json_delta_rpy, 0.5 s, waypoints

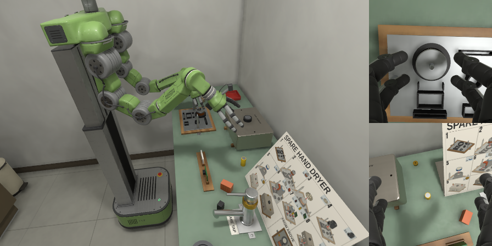R 621 -373 316, 69 -15 -71, -21 -98 0, 126, tips 18 -74 147, 18 74 147, -18 74 147, -18 -74 147. L 529 129 95, 29 0 -96, 0 -100 0, 60, tips 19 38 146, 18 -38 146, -18 -38 147, -18 39 146. Base. Camera 379 -1069 807, 2 82 -58, 99 -8 -8

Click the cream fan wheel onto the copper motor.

{"right": {"position": {"x": -0.2, "y": -0.2, "z": 0.0}, "thumb": {"thumb_x": 0.0, "thumb_y": 0.1, "thumb_z": 0.0}, "index": {"index_x": 0.0, "index_y": -0.1, "index_z": 0.0}, "middle": {"middle_x": 0.0, "middle_y": -0.1, "middle_z": 0.0}, "ring": {"ring_x": 0.0, "ring_y": 0.1, "ring_z": 0.0}}, "left": {"position": {"x": 32.7, "y": 80.8, "z": 26.5}, "rotation": {"roll": -0.2, "pitch": 0.6, "yaw": 8.4}, "grip": 0.04, "thumb": {"thumb_x": 0.0, "thumb_y": -29.8, "thumb_z": -5.9}, "index": {"index_x": 0.0, "index_y": 36.1, "index_z": -8.9}, "middle": {"middle_x": 0.0, "middle_y": 36.1, "middle_z": -8.9}, "ring": {"ring_x": 0.0, "ring_y": -36.0, "ring_z": -8.9}}, "base": {"forward": -0.1, "left": 0.1, "turn_left": 0.0}}
